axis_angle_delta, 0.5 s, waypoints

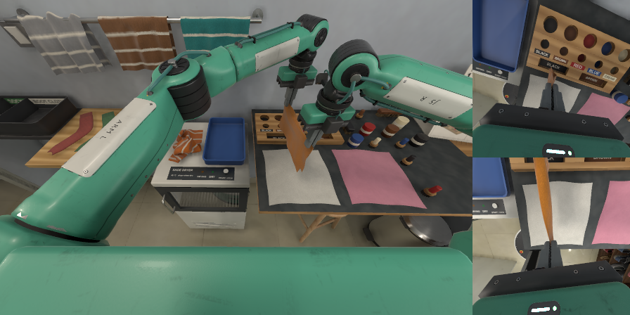R 448 -217 1050, 0 0 -100, 16 -99 0, 2. L 653 -195 1050, 0 1 -100, 15 -99 -1, 2. Base. Head 0 52. Camera 131 -3 1388, 61 0 -79, 0 -100 0

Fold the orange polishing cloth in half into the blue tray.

right position: 0.0 0.0 0.0; rotation: 0.06 0.44 0.90 0.1; gripper: 0.0
left position: 0.0 0.0 0.0; rotation: 0.46 -0.10 0.88 0.1; gripper: 0.0
base: 0.0 0.0 0.0
